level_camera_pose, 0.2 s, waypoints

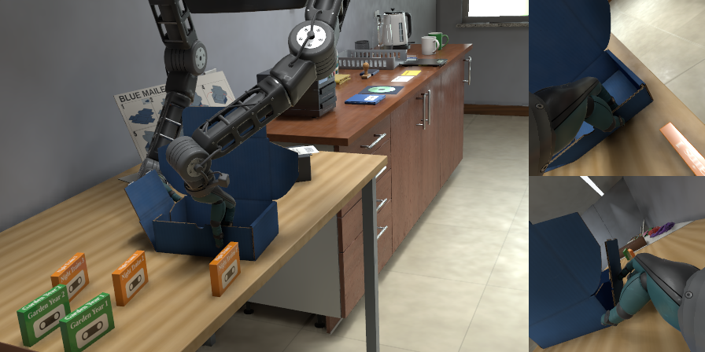R -270 588 1597, 67 31 -67, -63 -24 -74, 54, tips 16 0 125, 15 93 125, 6 44 75, -10 40 67. L -137 602 1404, -8 99 -12, -44 -14 -89, 0, tips 16 -38 124, 22 -50 126, 5 -49 124, -12 -46 121. Base. Camera 644, -2 31 95, 100 7 0
R432647649567531433437476426054t500500500i500500500m500500500r500500500 L466650601492599488456486411000t500500500i500500500m500500500r500500500 B500500500

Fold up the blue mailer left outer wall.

R437647649568531433437477426052t499502500 L466652601492599487457485411000t504461478i496525487m500511494r501505498
